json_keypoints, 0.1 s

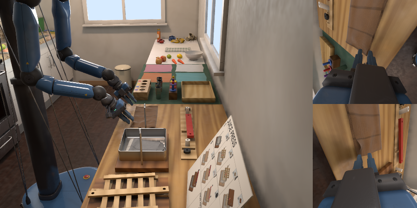R 463 -135 45, 63 17 -75, 77 -1 64, 18. L 456 109 44, 63 -7 -77, -77 -8 -63, 18. Base. Camera 649 -1468 709, -3 92 -40, 100 2 -3
{"right": {"points": [386.6, -155.5, 135.7, 448.2, -135.2, 32.9, 477.3, -135.7, 57.2]}, "left": {"points": [380.3, 116.9, 136.8, 441.8, 107.2, 32.5, 471.1, 110.3, 56.3]}, "base": [0.0, 0.0, 0.000]}

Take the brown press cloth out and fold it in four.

{"right": {"points": [387.5, -153.8, 155.6, 442.5, -134.4, 48.8, 475.3, -136.4, 73.1]}, "left": {"points": [383.6, 117.1, 155.9, 438.6, 107.1, 47.7, 471.3, 112.3, 71.7]}, "base": [-0.1, -0.1, 0.000]}
